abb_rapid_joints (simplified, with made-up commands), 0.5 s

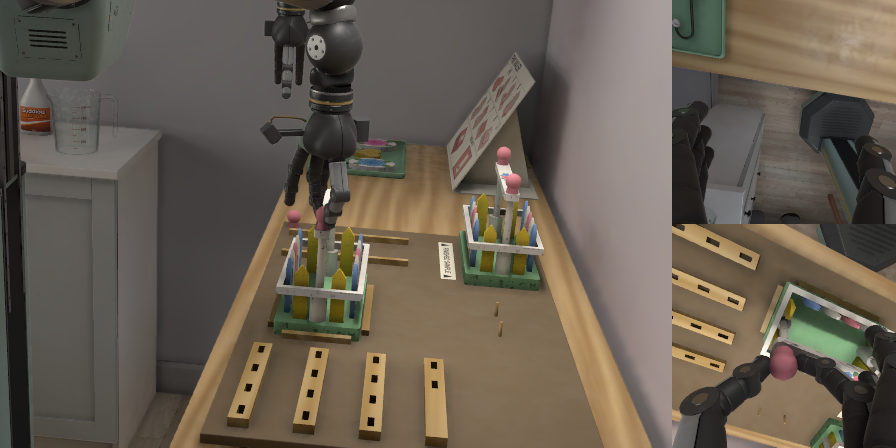R joints 115 59 -121 110 -77 8 26, 484 -350 200, 1 0 -100, -38 92 0, 18, tips 0 -19 144, 23 77 145, 0 17 146, -23 78 145. L joints 144 74 -145 120 -82 10 -140, 407 425 228, 0 0 -100, 0 -100 0, 126, tips 0 76 145, 23 -74 147, 0 -74 147, -23 -74 147. Torso joints 803. Base. Camera 451 -1675 631, 4 95 -32, 100 -2 7
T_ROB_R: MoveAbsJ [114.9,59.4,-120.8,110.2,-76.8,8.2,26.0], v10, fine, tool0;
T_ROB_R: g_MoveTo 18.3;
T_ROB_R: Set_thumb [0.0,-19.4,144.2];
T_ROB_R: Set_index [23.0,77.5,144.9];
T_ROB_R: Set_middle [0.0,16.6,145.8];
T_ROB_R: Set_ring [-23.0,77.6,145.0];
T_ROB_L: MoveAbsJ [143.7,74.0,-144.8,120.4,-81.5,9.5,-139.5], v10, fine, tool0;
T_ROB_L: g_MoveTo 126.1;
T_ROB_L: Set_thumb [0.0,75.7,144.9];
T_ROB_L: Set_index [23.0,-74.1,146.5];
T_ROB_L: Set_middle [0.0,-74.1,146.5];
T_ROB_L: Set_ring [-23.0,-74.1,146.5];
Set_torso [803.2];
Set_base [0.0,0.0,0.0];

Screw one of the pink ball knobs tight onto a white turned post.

T_ROB_R: MoveAbsJ [114.9,59.1,-120.5,110.2,-77.3,8.3,64.1], v10, fine, tool0;
T_ROB_R: g_MoveTo 3.9;
T_ROB_R: Set_thumb [0.0,3.2,133.9];
T_ROB_R: Set_index [23.0,78.2,144.8];
T_ROB_R: Set_middle [0.0,-15.9,128.4];
T_ROB_R: Set_ring [-23.0,77.2,145.2];
T_ROB_L: MoveAbsJ [143.9,74.1,-144.7,120.4,-81.7,9.6,-139.6], v10, fine, tool0;
Set_torso [802.1];
